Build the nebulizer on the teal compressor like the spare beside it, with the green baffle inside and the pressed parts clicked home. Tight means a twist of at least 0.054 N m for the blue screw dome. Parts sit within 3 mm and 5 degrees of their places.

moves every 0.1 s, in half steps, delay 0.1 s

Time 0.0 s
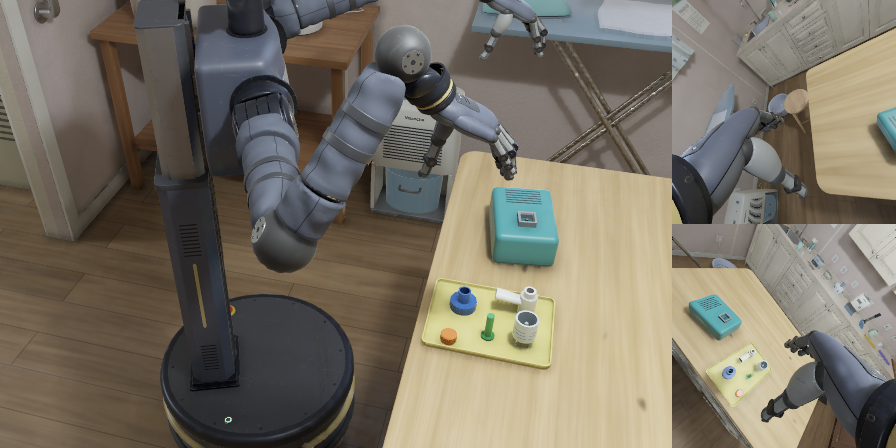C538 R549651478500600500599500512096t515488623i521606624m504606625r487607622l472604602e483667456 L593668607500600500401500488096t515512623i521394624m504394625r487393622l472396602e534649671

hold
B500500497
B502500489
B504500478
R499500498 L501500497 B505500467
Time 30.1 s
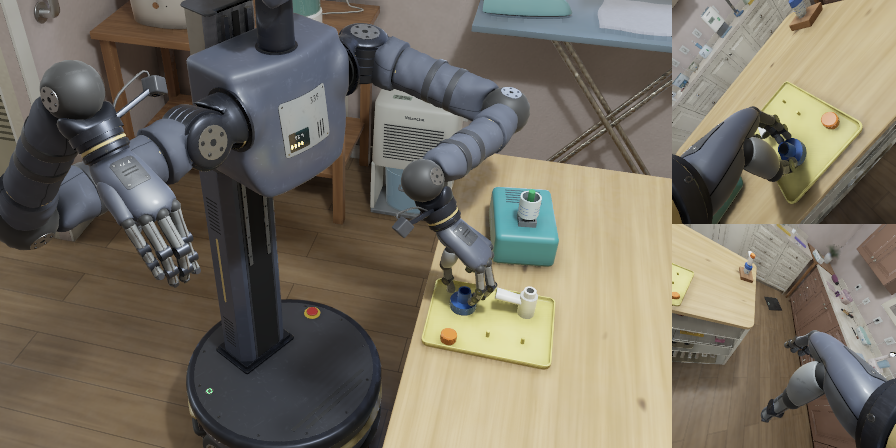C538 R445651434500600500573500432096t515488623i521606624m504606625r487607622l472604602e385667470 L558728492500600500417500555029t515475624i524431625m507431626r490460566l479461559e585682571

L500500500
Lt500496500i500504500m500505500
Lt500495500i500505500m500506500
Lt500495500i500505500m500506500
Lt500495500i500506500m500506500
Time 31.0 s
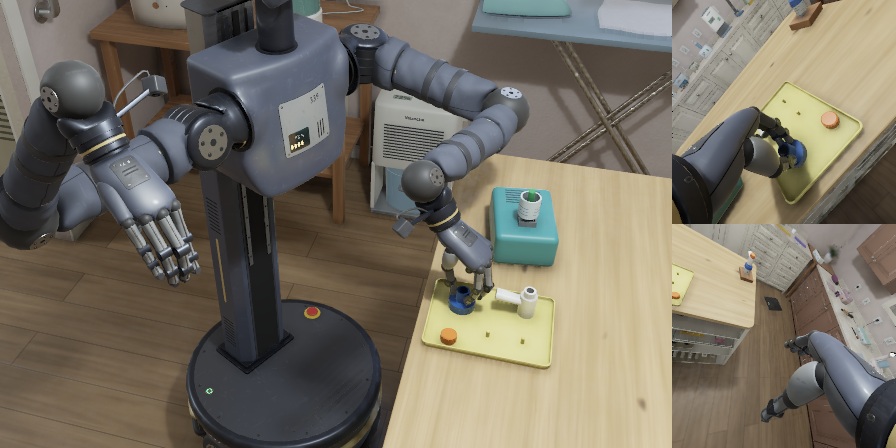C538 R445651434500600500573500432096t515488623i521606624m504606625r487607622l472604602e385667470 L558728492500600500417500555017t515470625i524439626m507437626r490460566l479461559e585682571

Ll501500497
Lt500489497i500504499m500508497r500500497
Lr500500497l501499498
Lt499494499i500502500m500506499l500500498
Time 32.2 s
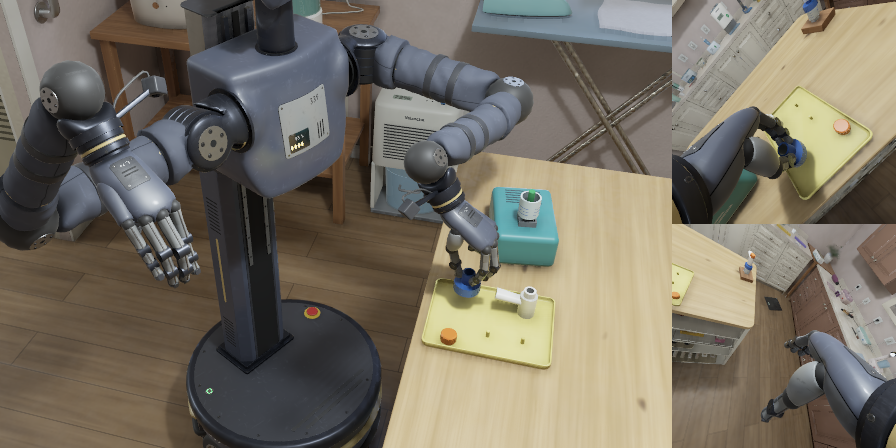C538 R445651434500600500573500432096t515488623i521606624m504606625r487607622l472604602e385667469 L562715496500600500412500547015t516469624i524440625m506437625r490458557l479459552e588671574

L549446557500462500500e514406541
L550446556500462500500t499490497m500507497r500498499l500499499e507404543
L550450556503462501500t499489497i499503499e500406545
L550452556503462501500e495414544
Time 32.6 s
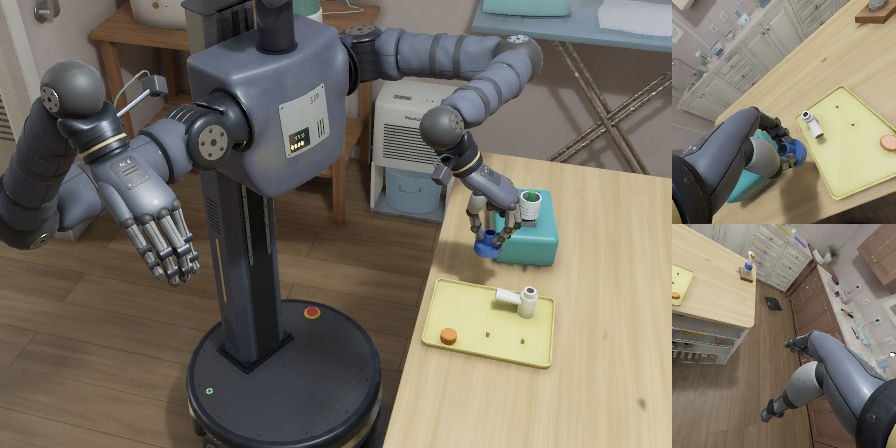C538 R445651434500600500573500432096t515488623i521606624m504606625r487607622l472604602e385667470 L572703508500600499402500521015t516469624i524440625m506437625r490457556l478458551e590651584

L550452556500462500500m499508497e490416547
L549454557500462500500e483418547
L549456557502462499500e482428545
L549460554502462499500e480438544
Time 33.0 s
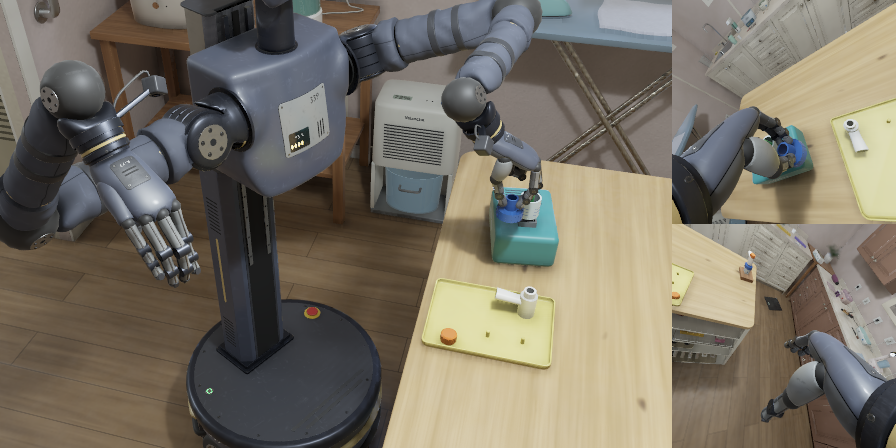C538 R445651434500600500573500432096t515488623i521606624m504606625r487607622l472604602e385667470 L583693520500600500400500492015t515468624i523441625m506437625r490457555l478458551e587634594

L546470549500466500500t499491497i500502499m500507497e483454537
L539482542501470502500t499493498i500501500m500506498e492478529
L527498530503480501500
L516512518502488499500
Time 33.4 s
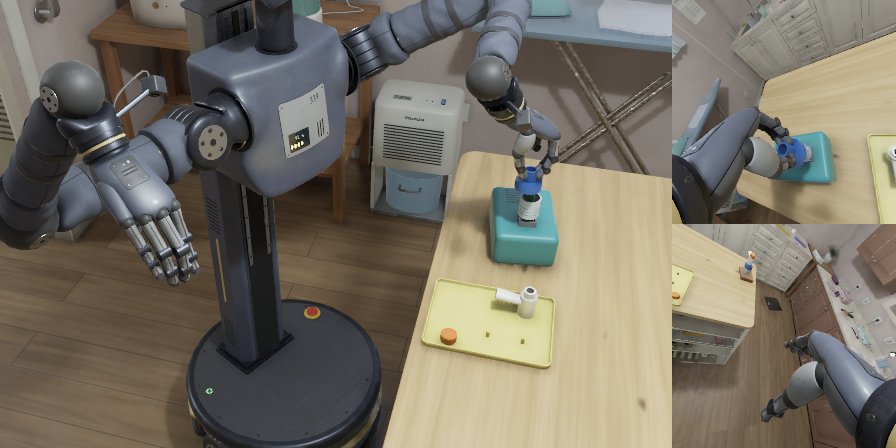C538 R445651434500600500573500432096t515488623i521606624m504606625r487607622l472604602e385667470 L592688530499600499405499468015t515469624i523440625m506437626r490457555l478458551e585628600

L505512508
L501506502
hold
hold
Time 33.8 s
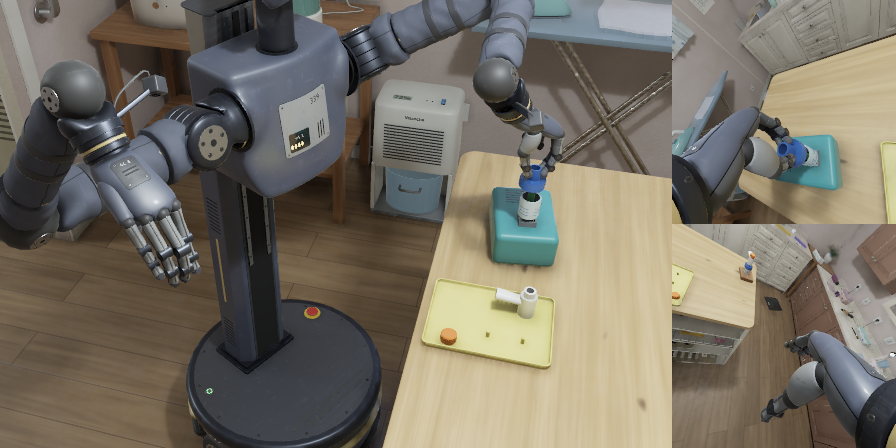C538 R445651434500600500573500432096t515488623i521606624m504606625r487607622l472604602e385667470 L593690532500600500406500465015t515469624i523440625m506437626r490457555l478458551e586629601

hold
L502514499
L502526499
L502528499
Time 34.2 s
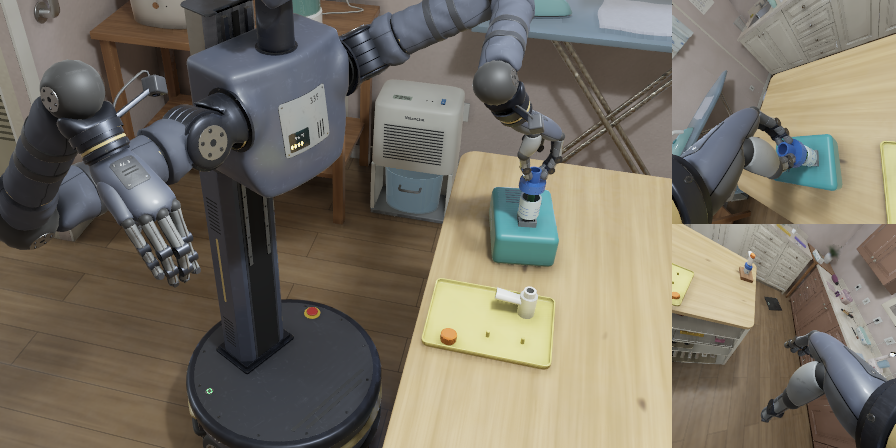C538 R445651434500600500573500432096t515488623i521606624m504606625r487607622l472604602e385667470 L593692531500600500406500465015t515469624i523440625m506437626r490457555l478458551e586630600

L502524499
L500520500
L500516500
L501510502
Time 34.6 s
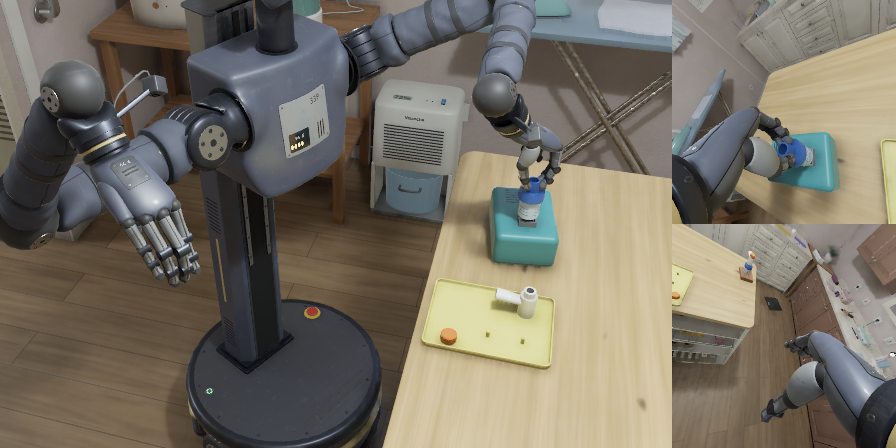C538 R445651434500600500573500432096t515488623i521606624m504606625r487607622l472604602e385667470 L594697531500600500406500465015t515469624i523440625m506437626r490457555l478458551e587632599

hold
Lt498491498i500502499m500507497
Lt498490497i500503499m500508497
L499502503500504500500t498489497
L498502501500522500500
L499504503501544502500
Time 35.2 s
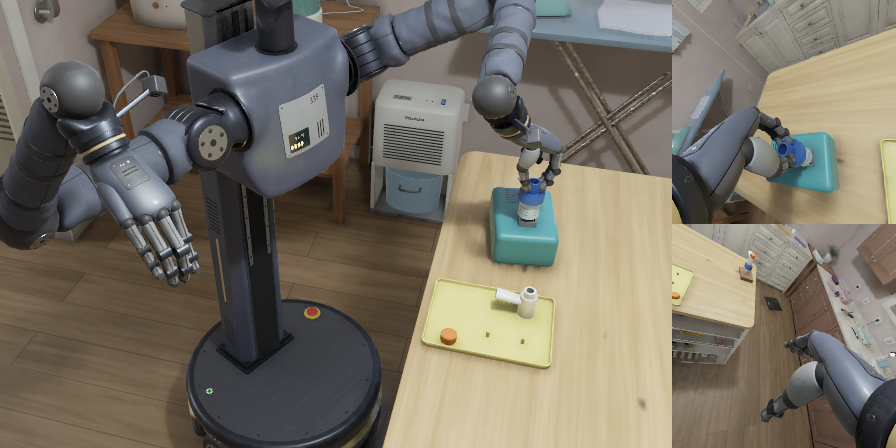C538 R445652434500600500573500432096t515488623i521606624m504606625r487607622l472604602e385667470 L594697531501600500405500468014t515468624i524441625m506437625r490457555l478458551e588633601

L501504502501572502500e513508565
L501502502500596500500
L502502503500606500500e517530601
L502504503500606500500
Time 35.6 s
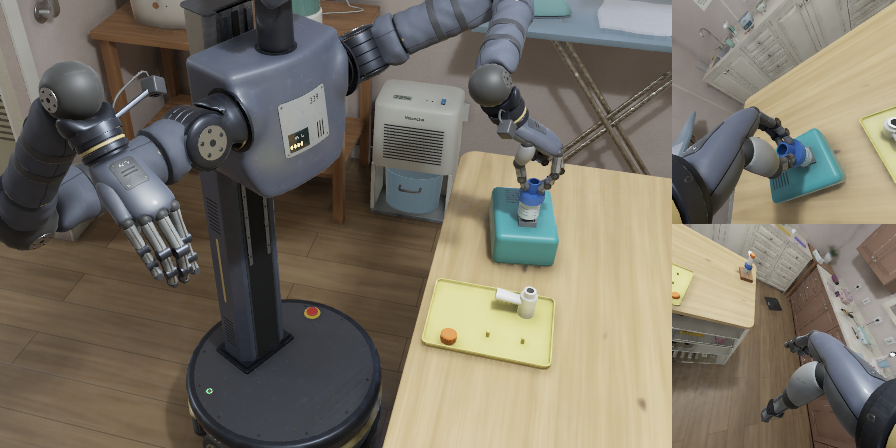C538 R445652434500600500573500432096t515488623i521606624m504606625r487607622l472604602e385667470 L593697531500600500403500524014t515469624i524441625m506437625r490457555l478458551e591636617

L504504502498604501500
L504504502498602501500e504548581
L506502501497596499500
L506502501499590498500
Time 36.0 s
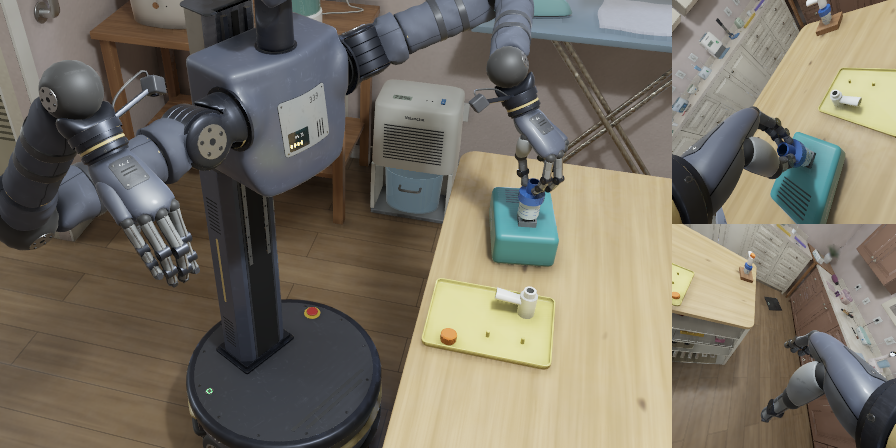C538 R445651434500600500573500432096t515488623i521606624m504606625r487607622l472604602e385667470 L593697531500600501446499584014t515469624i524442624m506438625r490457555l478458551e592646633

L507504500500586500500
L506504498498586501500
L508502497498586501500t498489497i499501500m500506498e518560484
L508502497498594501500i499500500e523572462
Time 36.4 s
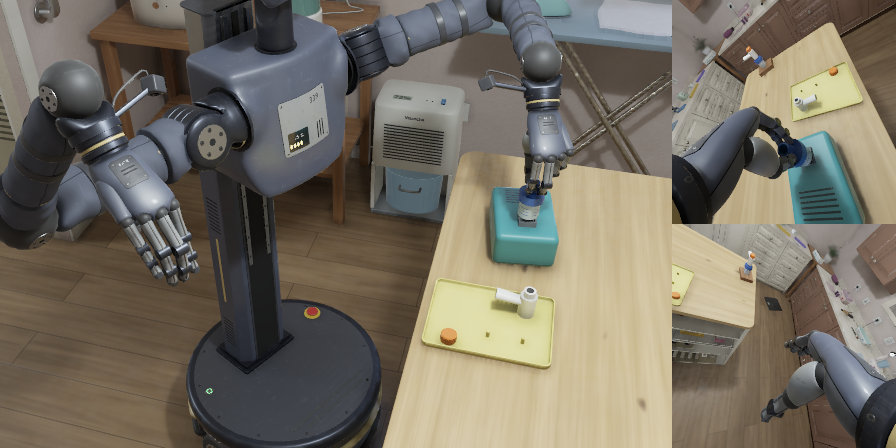C538 R445651434500600500573500432096t515488623i521606624m504606625r487607622l472604602e385667470 L593697532500600501507499600014t516470624i524442625m506439625r490457555l478458551e595655633

L508504497498602501500t497490497m500505498e519548440
L507504496498606501500t496490497
L504502495498604501500
L504504495498588501500t495489497i500503499
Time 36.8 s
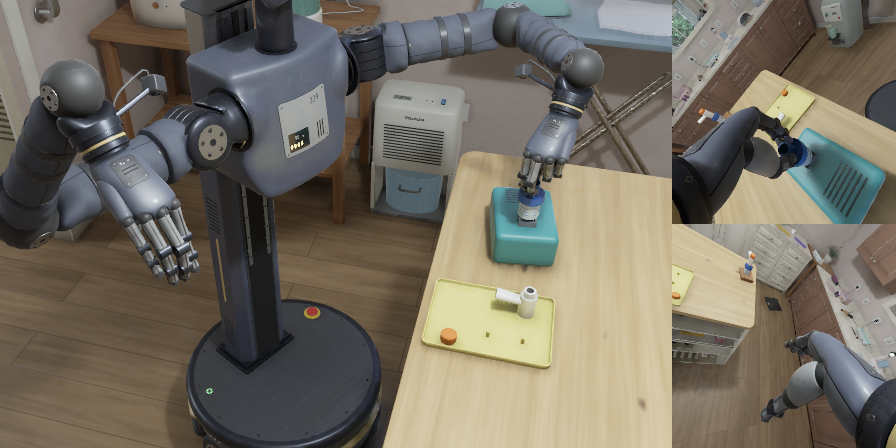C538 R445651434500600500573500432096t515488623i521606624m504606625r487607622l472604602e385667470 L593697532500600500572500569015t517469624i523440625m506438625r490457555l478458551e598662619

L505504492500566500500t496491497m500505498
L503502493500540500500t498497499i500501499m500502499
L503502493500518500500t500501500i499499500m500499500
L503502493500504500500t500502500i499498500m500498500
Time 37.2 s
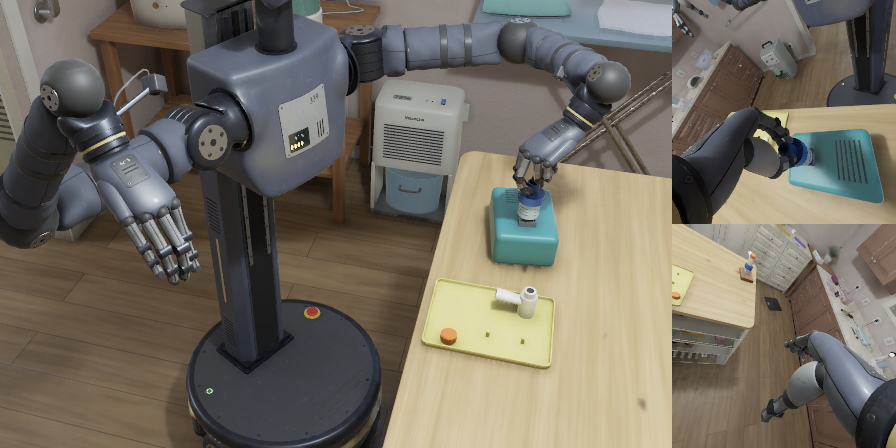C538 R445651434500600500573500432096t515488623i521606624m504606625r487607622l472604602e385667470 L593697532500600500594500534016t517469624i524440625m507438625r490457555l478458551e598663610

L501502494500496500500t499503500i499497500m500497500
L501502497500478500500t499504500i500497500m500496500e500490522
L502500499500456500500
L500498500499430498500
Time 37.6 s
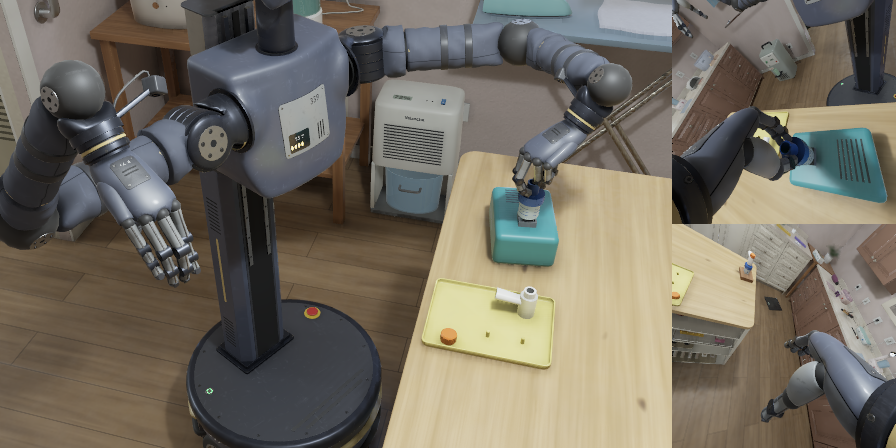C538 R445652434500600500573500432096t515488623i521606624m504606625r487607622l472604602e385667470 L594698531500600501590500544023t517473624i523436625m507434625r490457555l478458551e598662614

L499498503499408498500t499500500i500498500r500502504l500501503
L499498503498398501500t498500500i500498500
L500498500498398501500r500502507l501502506e487482572
L499498498500404500500i500499500r500500504l501501503
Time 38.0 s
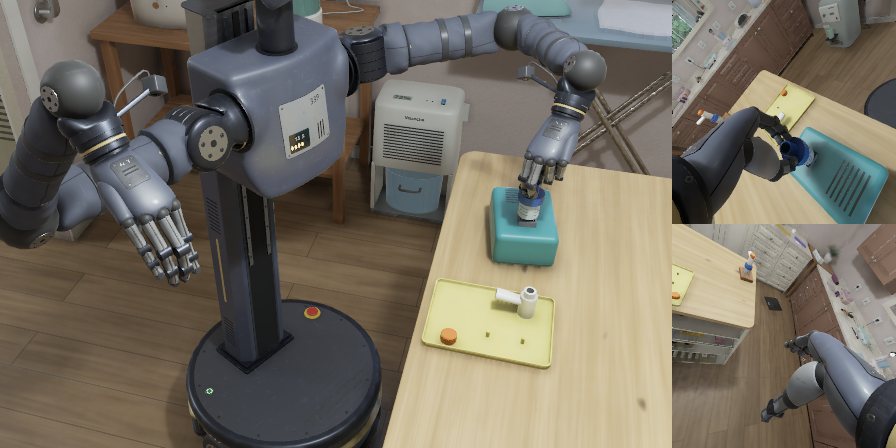C538 R445651434500600500573500432096t515488623i521606624m504606625r487607622l472604602e385667470 L594698531500600501543500590026t516474624i523434625m506433625r490458559l478459553e596660630

L497498499500410500500r500500504
L498500501500412500500r500500502l500500502
L500498500498412501500r500500502e494470502
L500498500500410500500r500500502
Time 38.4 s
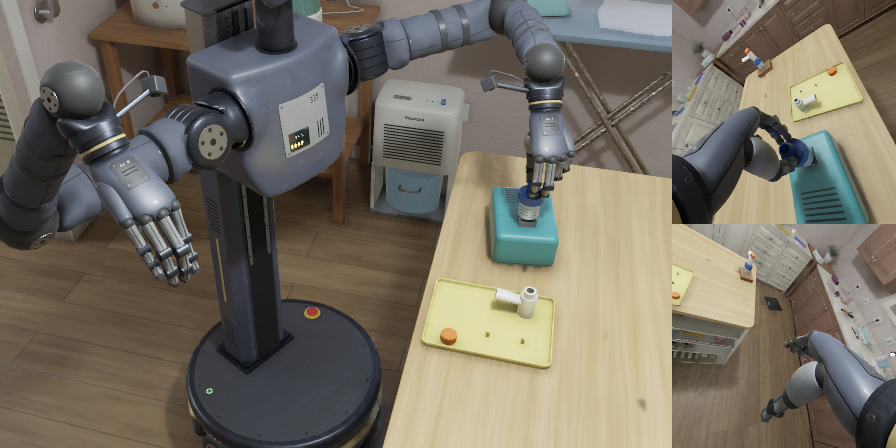C538 R445651434500600500573500432096t515488623i521606624m504606625r487607622l472604602e385667470 L594698532500600501477499597026t515474624i523433625m506433625r490459564l478460557e594655635

L499498498500404500500l500500502
L501500497500396500500r500501501
L502500499500394500500r500501501e500460415
L502500499502394499500l501501501
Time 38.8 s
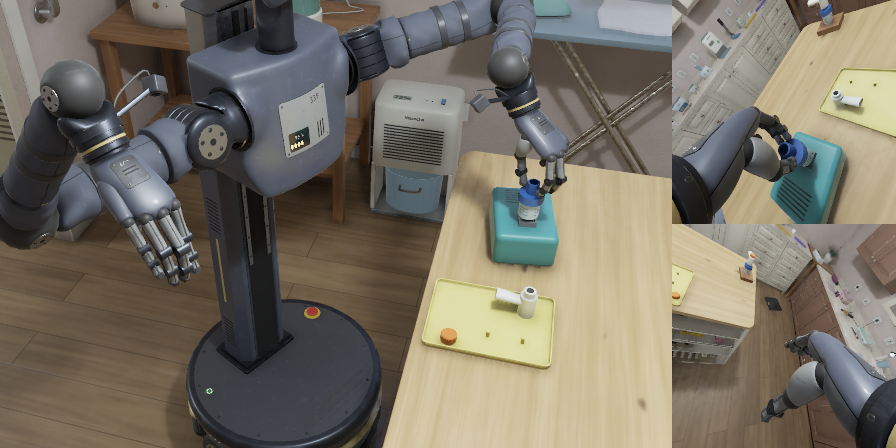C538 R445651434500600500573500432096t515488623i521606624m504606625r487607622l472604602e385667470 L593698531499600500419500558026t515474624i523433625m506433625r490459565l478460559e595648623

L500498500502394499500e490466397
L499500498503392501500e482460398
L499500498503392501500e463434402
L497500499503394501500e446418406
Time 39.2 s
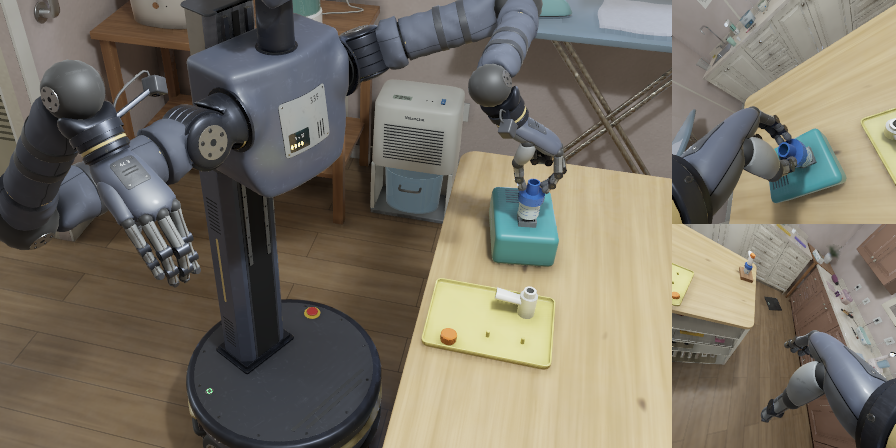C538 R445651434500600500573500432096t515488623i521606624m504606625r487607622l472604602e385667470 L594697531500600500401500484026t515474624i523433625m506433625r490460566l479461560e590638602

L498498501502394499500e446436416
L500498500500398500500t500496500i500503500m500504500e456464428
L501498502500416500500t500495500i500504500m500505500
L503498501500440500500m500505500e483496466
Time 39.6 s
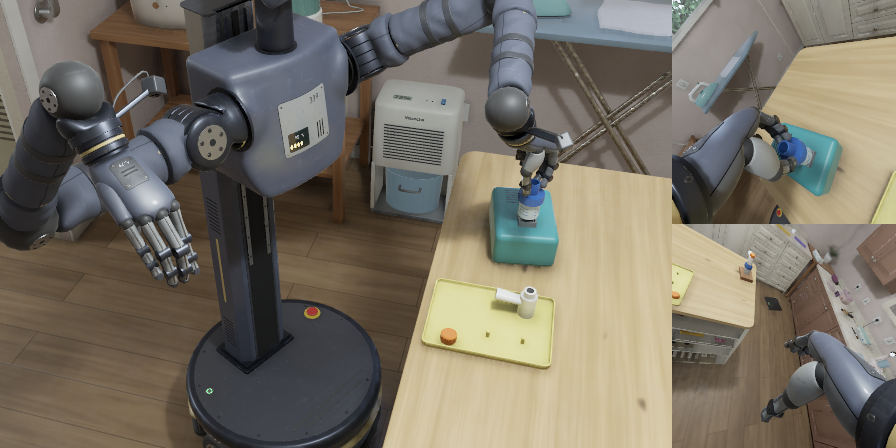C538 R445652434500600500573500432096t515488623i521606624m504606625r487607622l472604602e385667470 L594697531500600500440500420023t515473624i523434625m507434626r490460566l479461560e582629587

L500502500501468502500t500498500m500501499e484490479
L497500499500494500500t500497499m500502499l500500499
L497500499500522500500t500495498m500504498r500500497l500500497e495488508
L500500500500546500500l501500497
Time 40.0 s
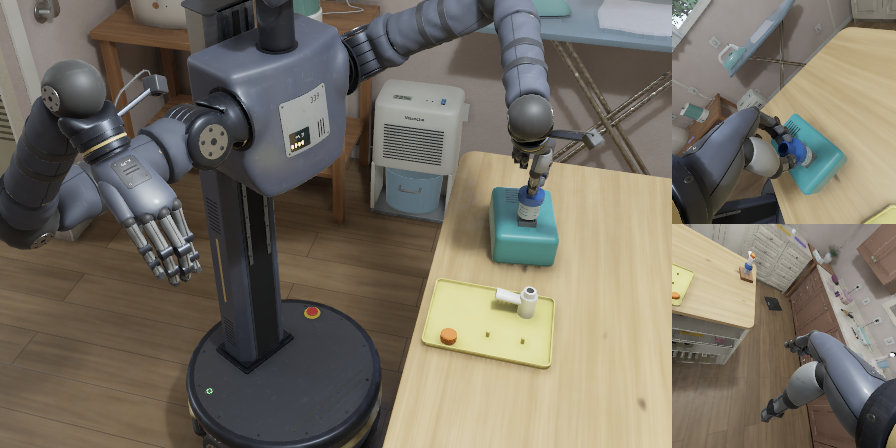C538 R445651434500600500573500432096t515488623i521606624m504606625r487607622l472604602e385667470 L594697531500600500455500411018t515469624i523436625m507435626r490460566l479461559e579627585

L500500500500572500500t500495499i500502499r500500497
L500500500498594501500t500497499r500500497l501499497
L501500502498604501500i500501500
L500500500500604500500t500496499r500500497
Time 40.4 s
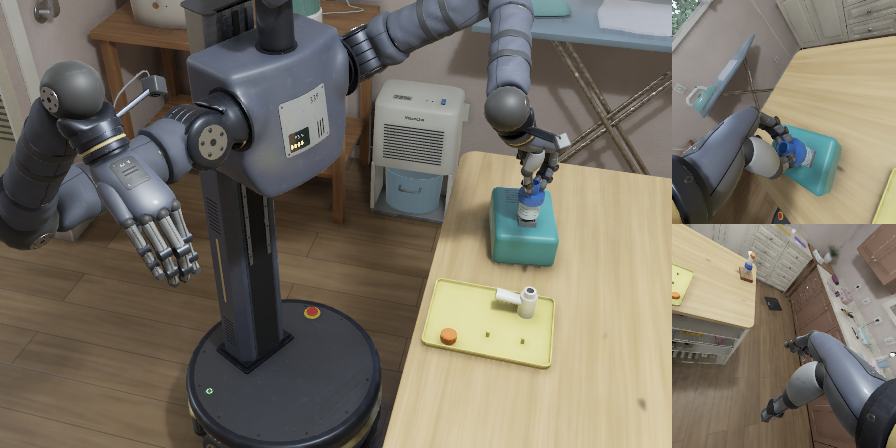C538 R445651434500600500573500432096t515488623i521606624m504606625r487607622l472604602e385667470 L594697531500600500413500450017t516469624i523437624m507436625r490460562l479461556e582625597

L500500500500604500500t500494499i500501500r500500497l500500498
L502500499500604500500t500492498i500502499m499504499l500500498e524522599
L503500501500604500500t500491498r500499497l500500498
L501500502500604500500t500489497i499502499m500504498l500499498e520544601
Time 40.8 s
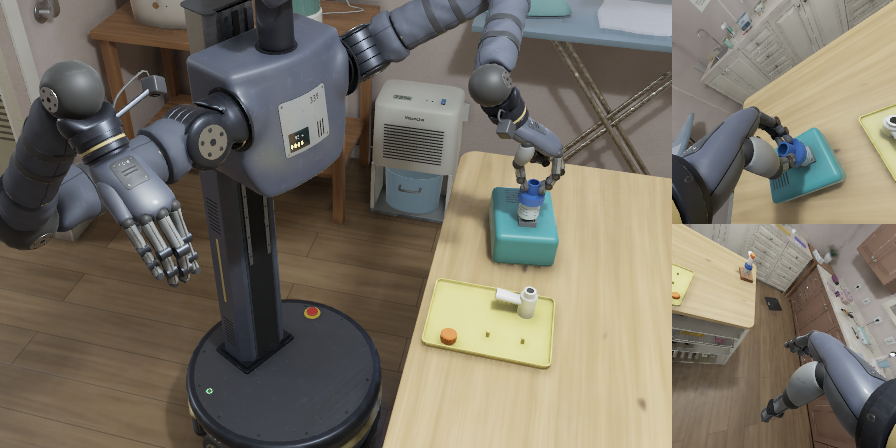C538 R445651434500600500573500432096t515488623i521606624m504606625r487607622l472604602e385667470 L593697531500600501403499526016t516469624i523439624m506437625r490460559l479460553e588630617

L503500501498602501500
L504500500498598501500t499489497i500502500m500505498r499499499e511548576
L504500500498590501500l500499499
L504500500498584501500r500499499
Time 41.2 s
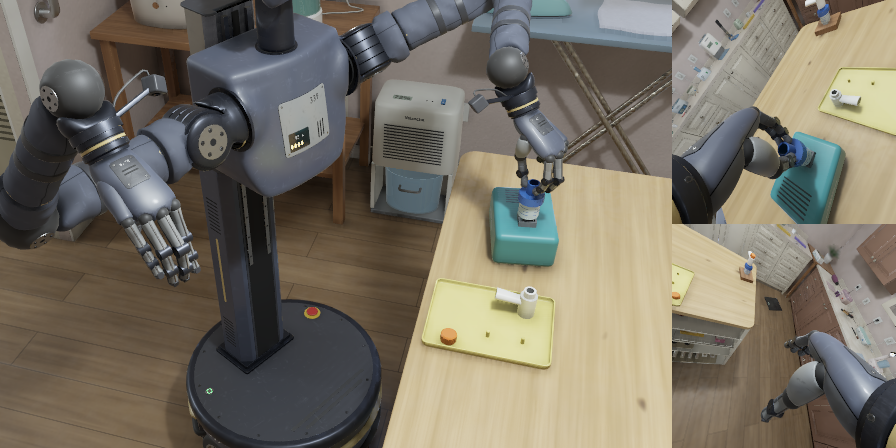C538 R445651434500600500573500432096t515488623i521606624m504606625r487607622l472604602e385667470 L593697532500600501446499584015t517469624i523439624m506437625r490459557l479459551e590640633

L506500498498580501500r500498499e514552517
L505500497500582500500t498489497e521568503
L505500497500584500500t497489497m500504499e525578484
L505500497499590503500t497488496e525578465
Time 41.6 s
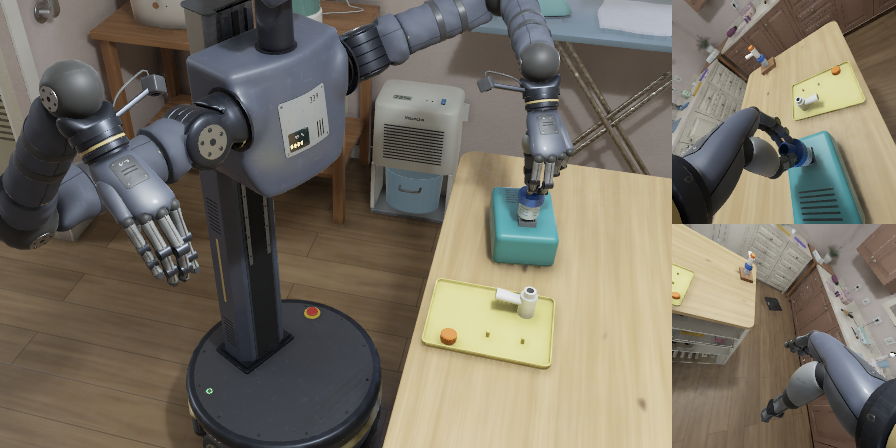C538 R445651434500600500573500432096t515488623i521606624m504606625r487607622l472604602e385667470 L593697532501600501505499600015t517469624i524440624m506438625r490457556l478458551e594653634

L505502497500598504500t496488496
L504502495501604502500i499502499
L503500493501606502500t496490497i499503499
L503500493500592504500m500505498
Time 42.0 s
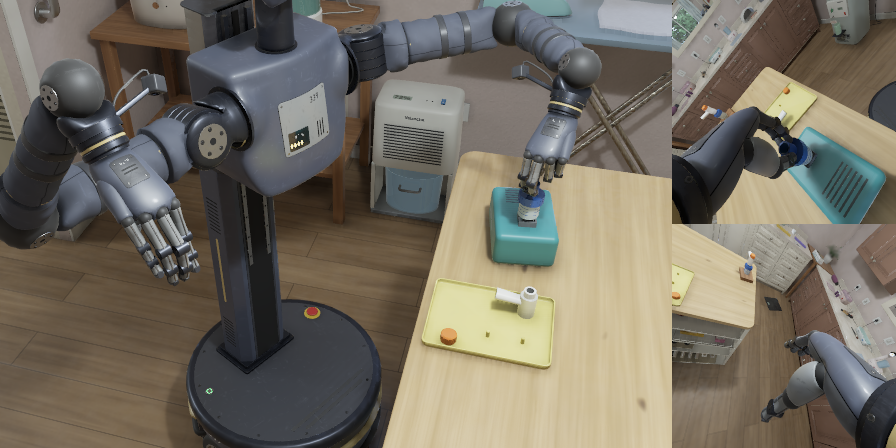C538 R445651434500600500573500432096t515488623i521606624m504606625r487607622l472604602e385667470 L593698532502600500570499571015t518468624i524439625m506437625r490457556l478458551e598662620

L502500492500570504500t495490497e501502428
L500500493501542502500
hold
hold
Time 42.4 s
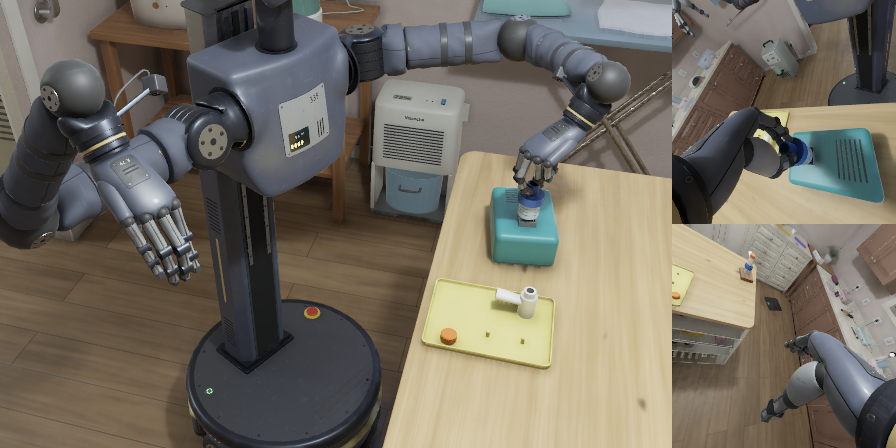C538 R445651434500600500573500432096t515488623i521606624m504606625r487607622l472604602e385667470 L594698532501600499594500535015t518468624i524438625m506437625r490457556l478458551e598662611

L501500497500500500500
hold
hold
hold
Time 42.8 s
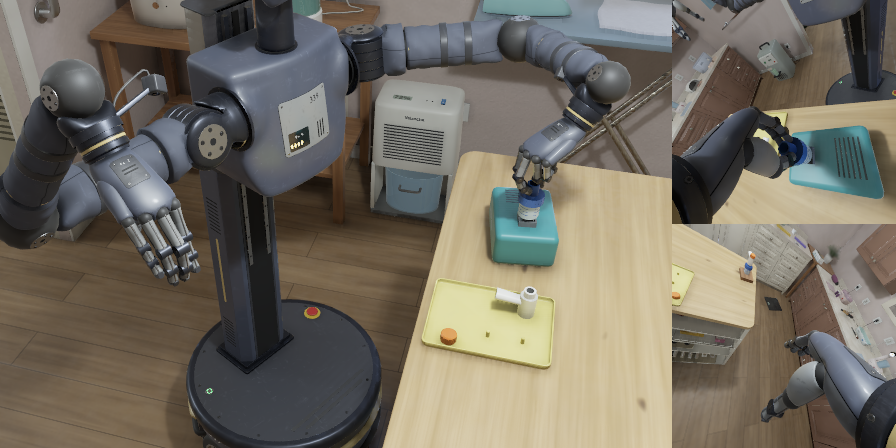C538 R445651434500600500573500432096t515488623i521606624m504606625r487607622l472604602e385667470 L594698532501600499594499534015t517467624i524438625m506436625r490457556l478458551e598662612

Lt494491497i499504499
Lt497496499i500502499m500503499
L499500491502502503500t501500500i500501500m500501500
Lt500501500i500498500m500499500
Lt500502500i500497500m500497500
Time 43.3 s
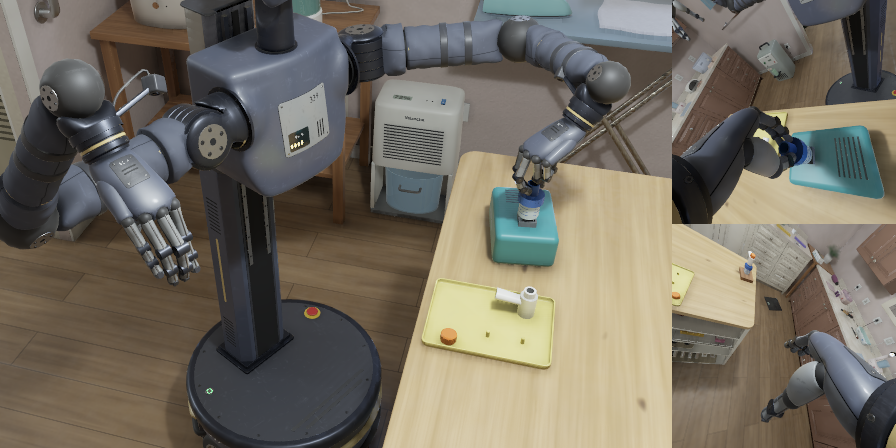C538 R445651434500600500573500432096t515488623i521606624m504606625r487607622l472604602e385667470 L594698532501600499594500534017t518469624i524438625m507436626r490457556l478458551e598662611

L498500494501486502500t498503500i500497500m500496500
L498500497501464502500
L498500501501440502500
L499500503501416502500t500500499e496490574
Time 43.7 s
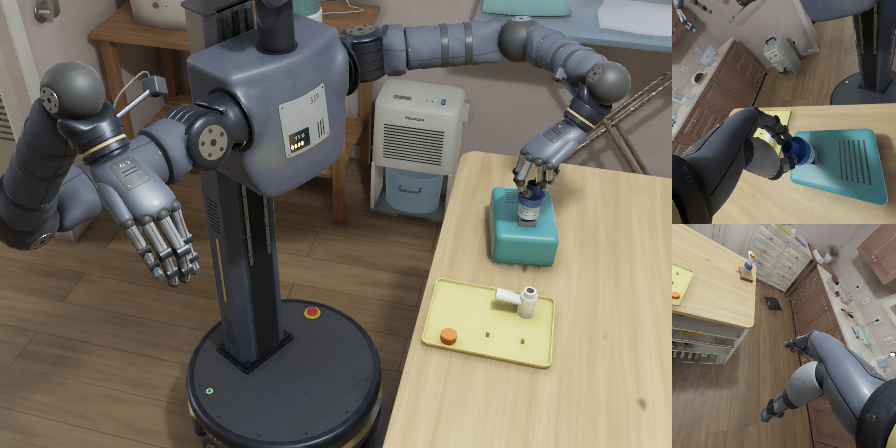C538 R445652434500600500573500432096t515488623i521606624m504606625r487607622l472604602e385667470 L594698531500600500587500550024t516472624i524435625m507432626r490457556l478458551e598663617

R501498502 L499500503500400500500
L498498501500398500500
L497498499498402501500
L497498499498406501500
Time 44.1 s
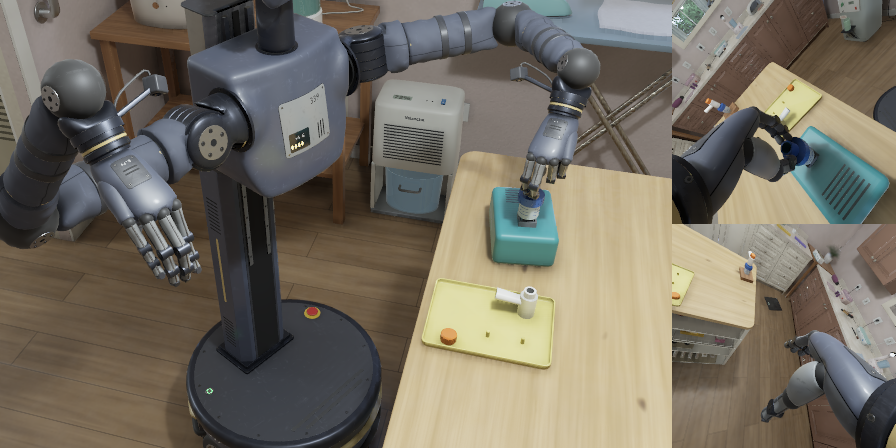C538 R445651434500600500573500432096t515488623i521606624m504606625r487607622l472604602e385667470 L594698531500600501533499594024t516472623i524435625m507432626r490457556l478458551e596659632

L497500499500410500500e490468521
L499500498500412500500t501498501
L499498498500412500500
L499500498500408500500
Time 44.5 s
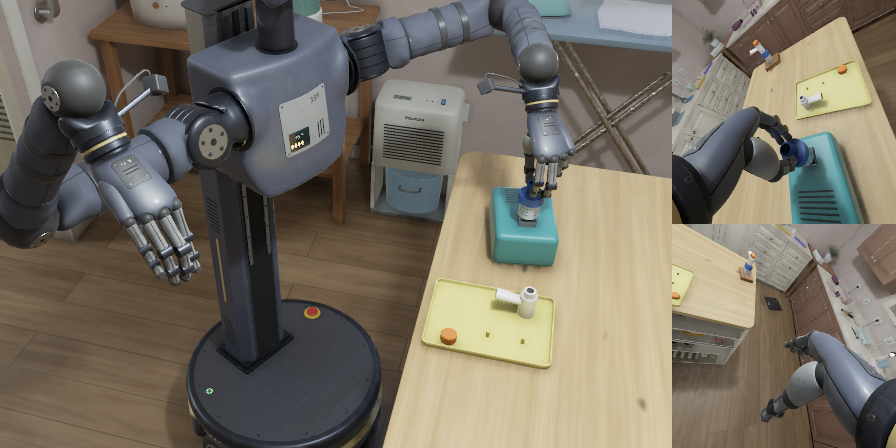C538 R445651434500600500573500432096t515488623i521606624m504606625r487607622l472604602e385667470 L594698531500600500468500595025t516473624i524435625m507432626r490457556l478458551e594653634

L502500499500402500500t501497500
L502500499500398500500t501498499e501460423
L502500499501396502500
L502500499503394501500
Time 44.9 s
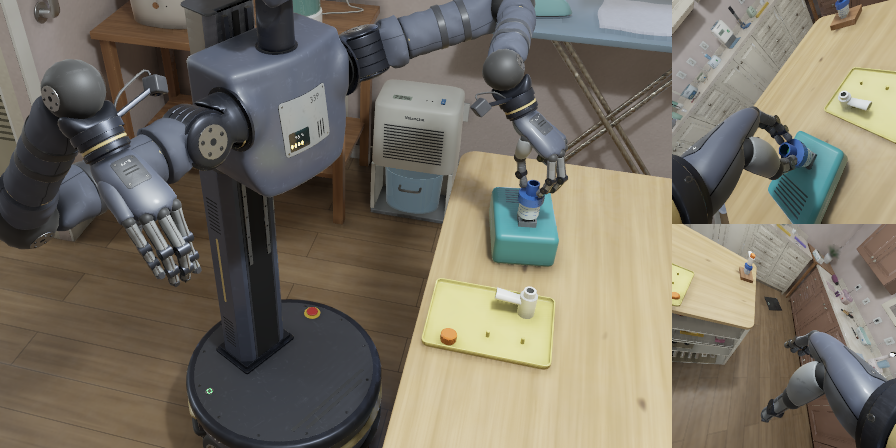C538 R445651434500600500573500432096t515488623i521606624m504606625r487607622l472604602e385667470 L593698531500600499413500550023t517472624i524435625m507432626r490457556l478458551e595646620

L502500499503392501500e488470393
R500500500 L500502500503392501500e476456396
L498500501504394500500t500499500e459434403
R498500501 L498498501504394500500e443424408
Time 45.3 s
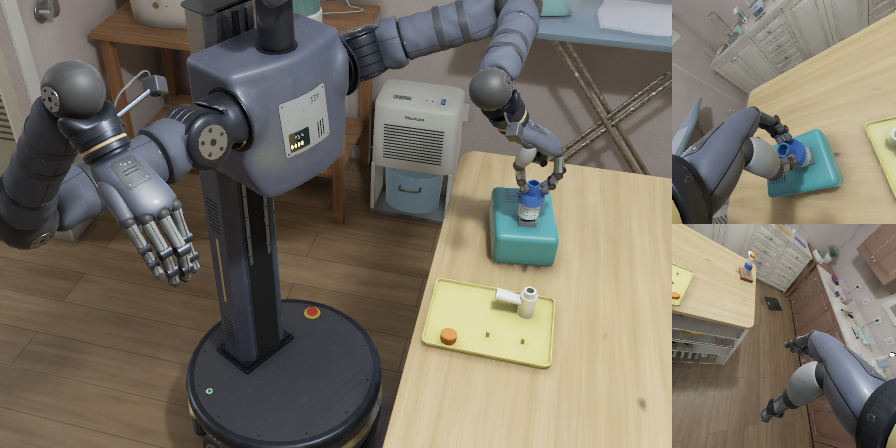C538 R445651434500600500573500432096t515488623i521606624m504606625r487607622l472604602e385667470 L594698531499600499403499474023t517471624i524435625m507432626r490457556l478458551e590637599

L500498500502394499500t499502500r500501502l500501501e445442419
L500498500500406500500t498498501i499503501m500506500r500503510l501503509e459470436
L500498500500426500500
L501500502500454500500i500504500m500506499
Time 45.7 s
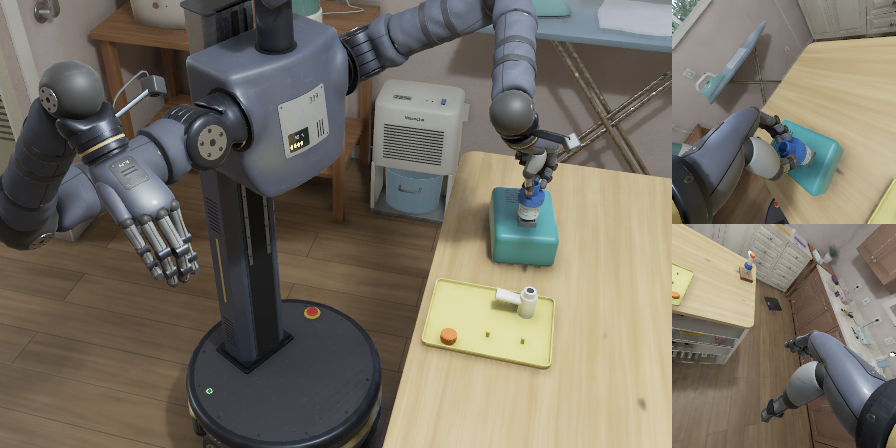C538 R445652434500600500573500432096t515488623i521606624m504606625r487607622l472604602e385667470 L594698531500600500445500417021t516471624i524435626m507434626r490459561l479461555e581629586

Lt499499499i500501499m500503498
L499500498500508500500t500495498i500502499m499504498r500500499l500499499
L499500498500532500500t501490497i499503499m499505498r500500497l501500497
L500500500500558500500t501490497i499505499m499506498e502484529
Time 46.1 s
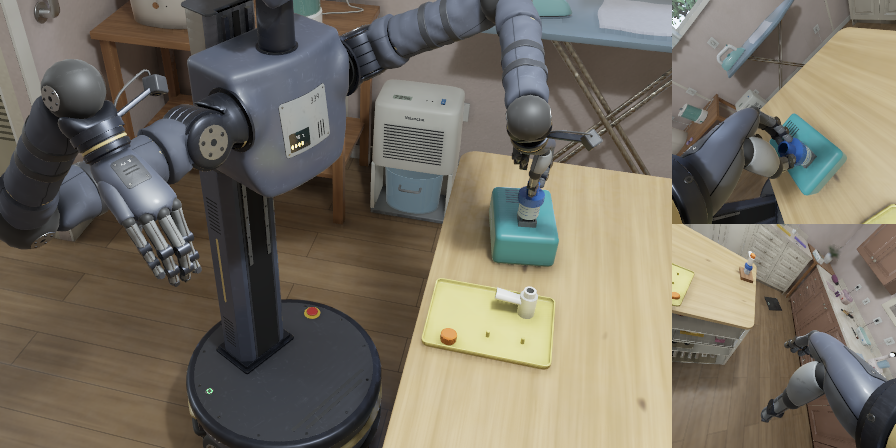C538 R445651434500600500573500432096t515488623i521606624m504606625r487607622l472604602e385667470 L594698531500600500452500412017t516468624i524437625m506435626r490460565l479461559e581629586

L500500500500584500500t500490497i499506498m500508497r500500497l501500497
L500500500500600500500t500492498i499504499m500507498r500500497
L501498502500606500500t500491498i499504499l500500497e518492579
L501500502500606500500t500490497r500500497l500500498
